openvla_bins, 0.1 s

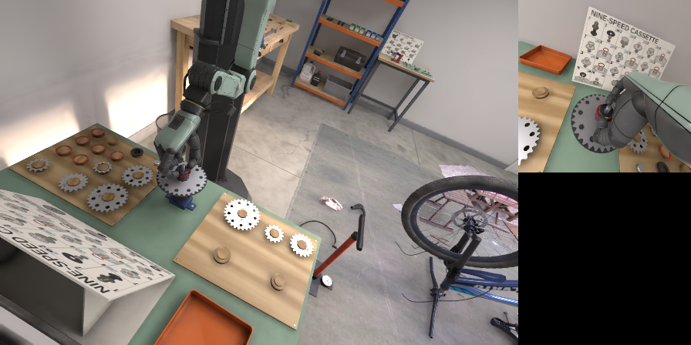R -212 0 667, -7 82 58, -58 44 -69, 19, tips 22 30 129, 23 83 131, 8 53 81, -13 49 73. Base. Camera 637, 26 -68 -68

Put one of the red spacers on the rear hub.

128 129 129 120 134 118 35 128 128 128 128 128 128 128 128 128 128 128 128 128 128 128
